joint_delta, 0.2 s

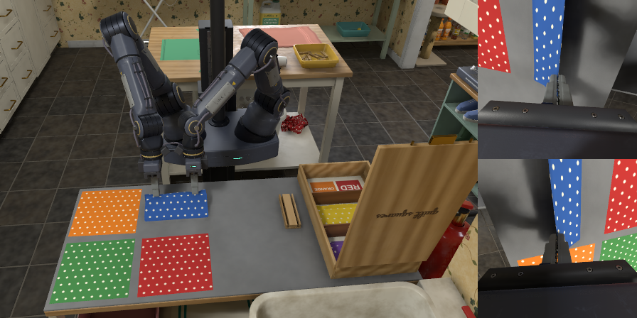R joints 0 17 1 120 -38 33 -62, 434 -233 59, 27 0 -96, 96 0 27, 2. L joints -45 48 2 93 -37 48 -19, 433 -109 58, 27 0 -96, -96 0 -27, 2. Torso joints 491. Base. Camera 1397 -86 946, -78 9 -62, 11 99 2

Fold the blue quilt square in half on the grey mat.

R481497465552429431567498 L467505473541468455556499 B500500500
